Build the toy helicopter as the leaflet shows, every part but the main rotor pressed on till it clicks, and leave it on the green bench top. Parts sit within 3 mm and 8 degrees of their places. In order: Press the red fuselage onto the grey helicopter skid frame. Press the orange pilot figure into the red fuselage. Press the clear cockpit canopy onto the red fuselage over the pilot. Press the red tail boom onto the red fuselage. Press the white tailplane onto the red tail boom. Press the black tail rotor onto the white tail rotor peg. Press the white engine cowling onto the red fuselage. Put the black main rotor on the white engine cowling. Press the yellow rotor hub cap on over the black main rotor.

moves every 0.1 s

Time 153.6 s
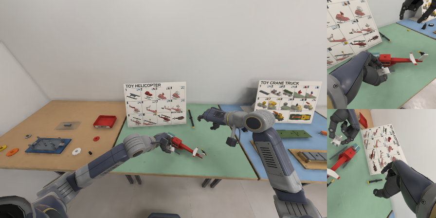C540 R554608345504591541421477558038t515510625i515583625m507544574r490540566l479539559e601615258 L508631326549587489474502403010t516471624i515436625m506456566r490459559l478459553e408616277

L519472522501517499500t501493498i501506498m500500499r499499499
L518479522500517499500t501491498i501508498m500499498r499499498l500500499
L516490519500516499500t501490497i501509497
L512501515500513499500t501489497i501511497m500499498r500499498
L506509508500507499500t501488496i501512496l500499499
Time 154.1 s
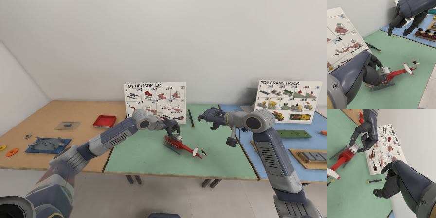C540 R554608345504591541421477558038t515510625i515583625m507544574r490540566l479539559e600615258 L517623336544586475446503416010t516471624i515436625m506455564r490458557l478459552e412603294

L501513501t501489497i502510497
L499509498t501491498i502509498
Lt501495499i501505499
Lm500501501r500500501l501501501
L500500499t500495499
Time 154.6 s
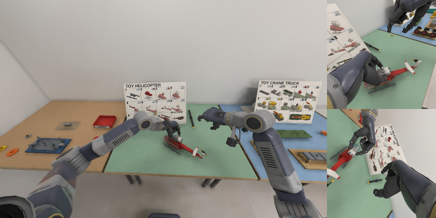C540 R554608345504591541421477557038t515510625i515583625m507544574r490540566l479539559e600615258 L517626337544586474445503417010t516471624i516436625m507455563r490457556l478458551e413605293

Lm500501502
L499502499500501499500
L498504500
L497504500
L498503499
